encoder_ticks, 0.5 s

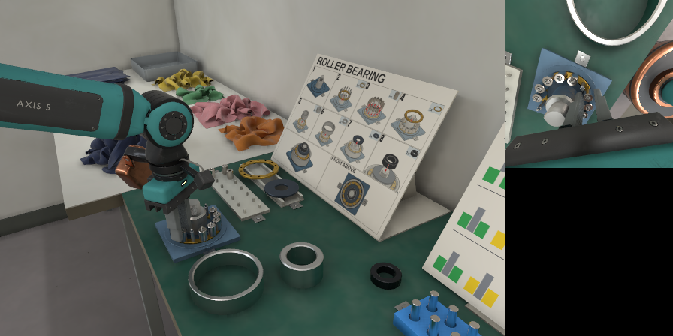R joints 17 -1 114 0 67 -119, 597 -162 40, 0 0 -100, -98 -21 0, 20. Camera 194 -679 486, 69 57 -45, 61 -79 -6
2239,2037,3342,2048,2813,693,20

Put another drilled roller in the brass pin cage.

2237,2030,3314,2048,2846,695,19
